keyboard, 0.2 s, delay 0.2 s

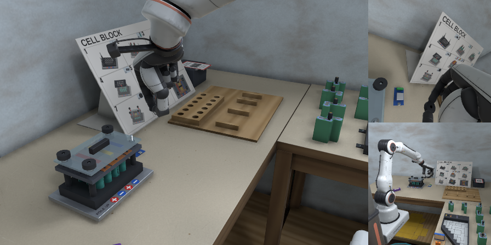R -67 342 764, 11 99 6, -39 -2 92, 9, tips 25 45 154, 25 87 157, 9 64 89, -15 61 79, -31 60 72. Base. Camera 469, 0 44 90, 100 0 0

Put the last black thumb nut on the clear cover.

> a17 f4 s33 e2 x9
